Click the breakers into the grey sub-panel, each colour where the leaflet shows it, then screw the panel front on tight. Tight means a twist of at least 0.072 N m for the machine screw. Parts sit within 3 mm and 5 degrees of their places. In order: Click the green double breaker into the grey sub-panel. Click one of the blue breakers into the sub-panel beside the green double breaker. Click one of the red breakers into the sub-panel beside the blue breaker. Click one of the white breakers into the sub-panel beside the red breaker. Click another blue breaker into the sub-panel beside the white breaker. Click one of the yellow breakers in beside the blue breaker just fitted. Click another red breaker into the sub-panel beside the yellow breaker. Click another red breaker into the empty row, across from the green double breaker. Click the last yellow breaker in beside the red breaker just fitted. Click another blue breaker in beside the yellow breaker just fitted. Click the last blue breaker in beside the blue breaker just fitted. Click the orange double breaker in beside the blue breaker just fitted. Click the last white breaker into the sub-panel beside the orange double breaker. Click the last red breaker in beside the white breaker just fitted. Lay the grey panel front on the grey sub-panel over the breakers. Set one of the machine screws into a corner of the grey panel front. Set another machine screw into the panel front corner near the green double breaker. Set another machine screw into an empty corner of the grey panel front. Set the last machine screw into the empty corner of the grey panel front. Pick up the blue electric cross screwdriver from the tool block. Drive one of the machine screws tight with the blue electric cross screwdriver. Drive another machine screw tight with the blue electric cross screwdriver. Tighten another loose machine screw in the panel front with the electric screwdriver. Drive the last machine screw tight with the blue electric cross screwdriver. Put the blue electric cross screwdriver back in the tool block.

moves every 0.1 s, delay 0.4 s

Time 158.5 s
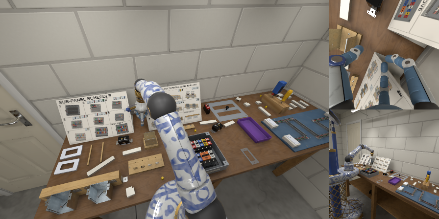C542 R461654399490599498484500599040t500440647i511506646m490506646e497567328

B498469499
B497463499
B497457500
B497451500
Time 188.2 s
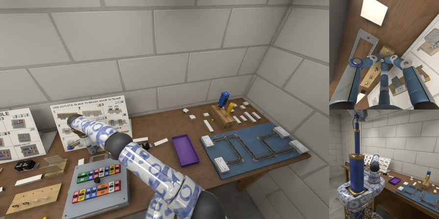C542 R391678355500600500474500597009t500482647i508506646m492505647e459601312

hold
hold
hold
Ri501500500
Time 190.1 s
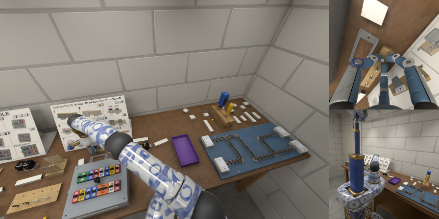C542 R391678355500600500474500597013t500484648i511507647m488507647e459601313

Rt500503499i496498498m504498498
Rt500504498i496497496m504497496
Rt500506498i494497496m505497496
Ri496497498m504497498
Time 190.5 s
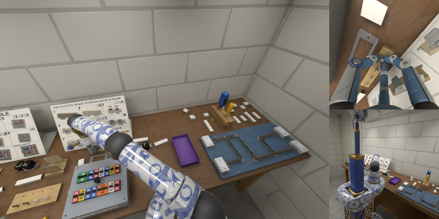C542 R391678355500600500474500597006t500483647i507504648m493504648e459601312

hold
hold
R500495500t500506498i494494496m507495496
R500488499t500507497i493494495m507495495
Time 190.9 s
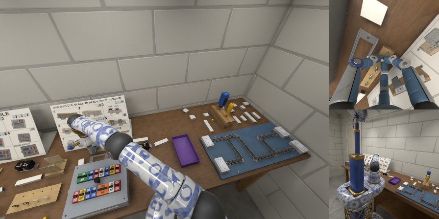C542 R391678355500600500474500597004t500485646i506504646m494504646e459601312

R501478496
R503469492m506495496
R503462481m505495497
R503459469m504495497
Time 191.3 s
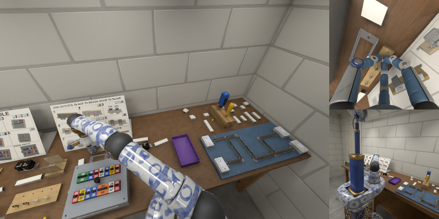C542 R391676355500600500474500597003t500485647i505504646m495504646e460600312

R502465457
R503475450t500508497i495494497
R503486446
R504494444
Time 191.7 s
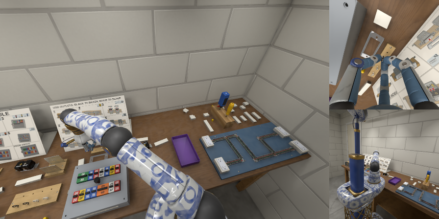C542 R392659345499600500474499597002t500485647i505504646m495504646e462584307

R504498443
R504500442
R504502442
R503503443
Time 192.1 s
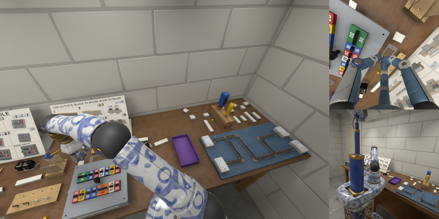C542 R394654325500600501474499597002t500485647i505504647m495504646e466567295

R504503445
R505503446
R505505448t500509495i496494496m503495497
R504507454
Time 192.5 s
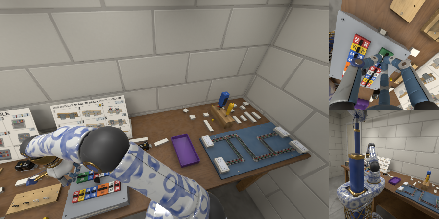C542 R395655300500600500474499597002t500485647i505504647m495504646e469560284

R502509469
R501510483
R500508493
R499505497
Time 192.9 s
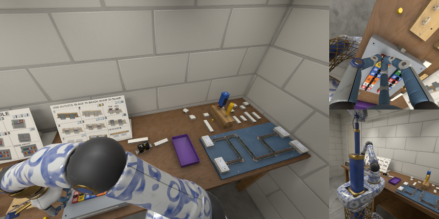C542 R397657278500600500474500597002t500485647i505504646m495504646e470557274

R499503498
R500503499
hold
hold
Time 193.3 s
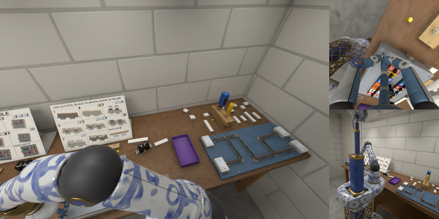C542 R397660273500600500474500597002t500485646i505504646m495504646e469558272

hold
R500501501
R500503502
R500504502
R500504501
R500503500
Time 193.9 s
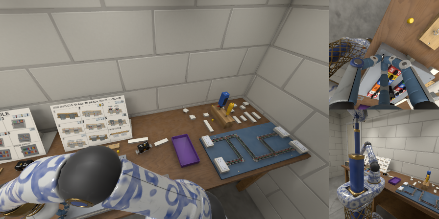C542 R397661273500600500474500597002t500485646i505504646m495504646e468558272

R500502500i497494497
R500501500
R500501500
R500501500
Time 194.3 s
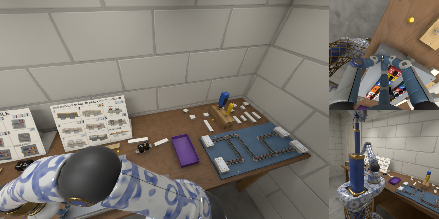C542 R397663273500600500474500597002t500485646i505504646m495504646e467559273

R500501500
R500501500
hold
R500501500
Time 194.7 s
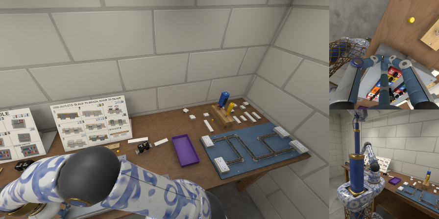C542 R397664273500600500474500597003t500485646i506504646m495504646e467559273

hold
R500501500
R500502500
R500503500
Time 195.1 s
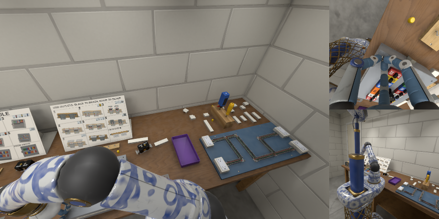C542 R397664273500600500474500597003t500485646i506504646m495504646e467560273

R500503500
R501502500
hold
R500500501
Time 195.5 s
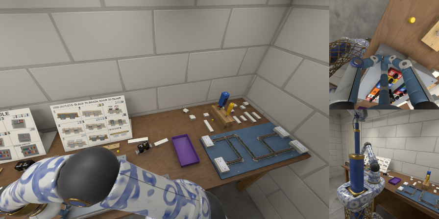C542 R397665273500600500474500597003t500485646i506504646m495504646e467560273

hold
R500500500
hold
hold
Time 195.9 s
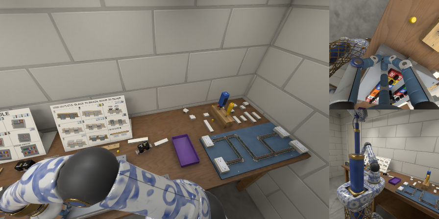C542 R397666273500600500474500597003t500485646i506504646m495504646e466560273

hold
hold
hold
hold
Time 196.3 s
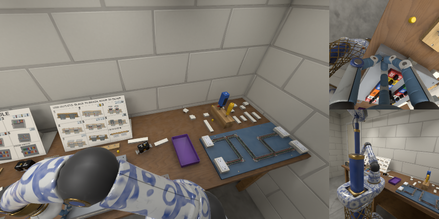C542 R397666274500600500474500597003t500485646i506504646m495504646e466560273

Rt500505498i497496498m502497499
Rt500501500i499499500m501499500
Rt500499500i501500500m499500500
Rt500499500i502501500m499501500
Rt500498499m498501499
Rt500497500i503501500m497501500
Rt500496500i504502500m496502500
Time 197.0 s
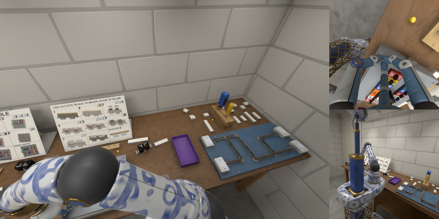C542 R397666274500600500474500597004t500484647i506504647m494504647e466560273

Ri505502500
Rt500499500
Rt500502500i501501500
Rt500503500
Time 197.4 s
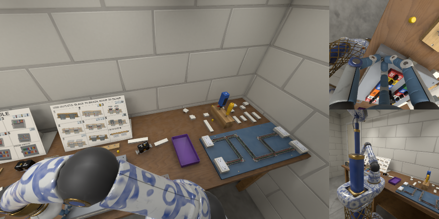C542 R397666274500600500474500597010t500481646i508505646m491506646e466560273

R500499500t500503500i499500500
R500496501
R501490503
R501485508i504502500m496502500
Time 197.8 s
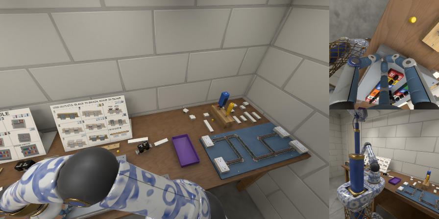C542 R397666274500600500474500597013t500482646i511507646m490507646e466560273

R501481520
R501481533
R502486544
R503493550
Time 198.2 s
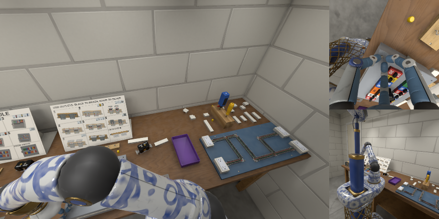C542 R397662275500600500474500597012t500483646i511507646m489507646e468559273

R503497552
R503499553500500500500
R503500554
R503501555
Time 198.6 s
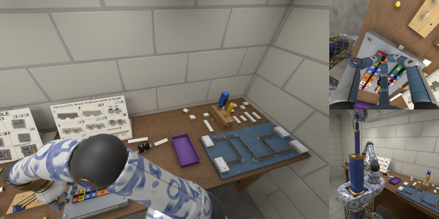C542 R398656292500600500474500597017t500483646i514509646m486509646e470558281

R502501554
R503503553
R503505553
R503507552
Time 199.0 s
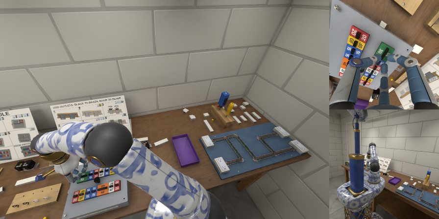C542 R399656315500600499474501597018t500483646i515509646m486509646e470561291

R503511550
R504515547
R503521539
R501525529
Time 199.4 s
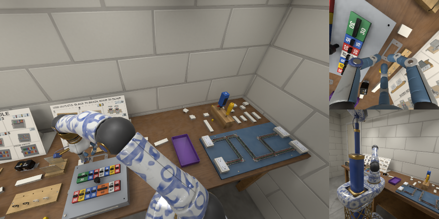C542 R400658338500600499474501597018t500483646i515509646m486509646e468570302

R500524517
R500518507
R500509501
hold
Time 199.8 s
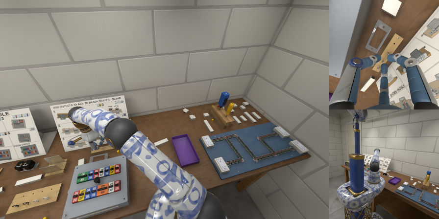C542 R401667355500600499474501597018t500483646i515509646m486509646e466582312

R500500500
hold
R500502500
R500509501
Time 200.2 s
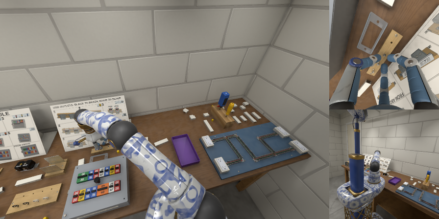C542 R401672357500600500474500597018t500483646i515509646m486509646e466585313

R500514501
R500513501
R500509500
R500507500
R500504500
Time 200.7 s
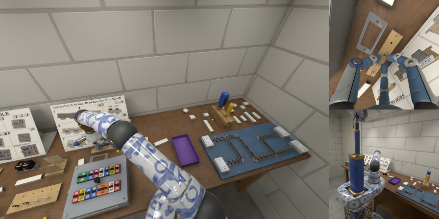C542 R401674357500600500474500597018t500483646i515509646m486509646e465587314

hold
Rt500499500
hold
Rm499500501
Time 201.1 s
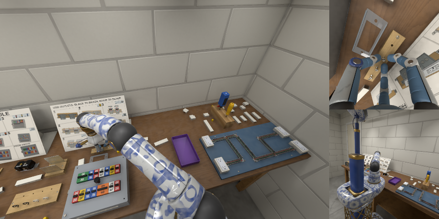C542 R401678357500600500474500597017t500484646i515509646m486509646e464589314

R500501500t500503501i498498501m502498501
Rt500504501i497498501m503498501
R500501500i496498500m504498500
R500501500t500506500i495497500m505497500
R500500500t500506500i495497500m505497500
R500500500t500506500i495497500m505497500
Rt500500499i499499499m505497499
